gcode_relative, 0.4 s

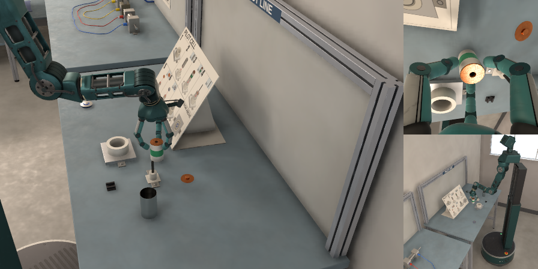R 394 -244 61, -5 -17 -98, -76 -63 14, 49, tips 0 -32 152, 29 17 152, -29 17 152. Base. Camera -298 -1124 887, 58 57 -58, 72 -69 4

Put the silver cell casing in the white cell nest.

G91 G1 X-0.1 Y0.0 Z9.9 A0.0 B0.0 C0.0 S59.9
M100 (index) -1.3 -1.4 0.2
M100 (middle) 1.9 -0.9 1.1
